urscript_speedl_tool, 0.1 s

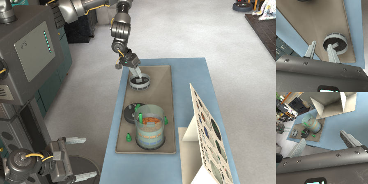R -208 662 538, 72 49 50, 35 37 -86, 110. L -51 770 1169, 36 93 5, -67 22 71, 38. Camera 901, -4 60 80, 100 6 0

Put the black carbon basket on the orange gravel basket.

speedl(in_tool([0.000, 0.000, -0.001, 0.00, 0.00, 0.00]), a=5) # right
rq_move(0) # right
speedl(in_tool([-0.054, 0.203, 0.047, 0.07, -0.25, 1.33]), a=5) # left
rq_move(168) # left
